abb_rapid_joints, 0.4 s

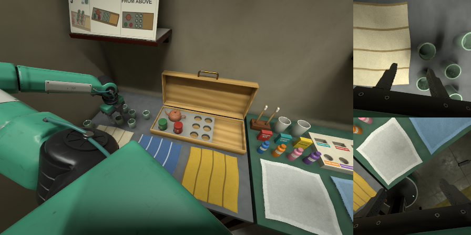R joints 107 60 -93 113 -77 98 -126, 512 -300 305, 0 0 -100, 0 -100 0, 110. L joints 56 115 -84 117 -95 64 -67, 266 644 97, -4 10 -99, 96 29 -1, 61. Torso joints 635. Base. Head 43 46. Camera 111 55 630, 51 47 -72, 68 -73 0
T_ROB_R: MoveAbsJ [107.0,59.7,-92.7,112.9,-77.3,97.7,-126.1], vmax, fine, tool0;
T_ROB_R: g_MoveTo 110.0;
T_ROB_L: MoveAbsJ [55.6,114.6,-83.9,117.5,-95.5,64.0,-66.9], vmax, fine, tool0;
T_ROB_L: g_MoveTo 60.7;
Set_torso [635.3];
Set_base [0.0,0.0,0.0];
Set_head [42.9,45.9];

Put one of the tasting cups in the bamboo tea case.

T_ROB_R: MoveAbsJ [107.1,59.6,-92.7,112.9,-77.2,97.8,-126.1], vmax, fine, tool0;
T_ROB_L: MoveAbsJ [54.3,120.0,-89.2,112.2,-95.7,57.9,-75.0], vmax, fine, tool0;
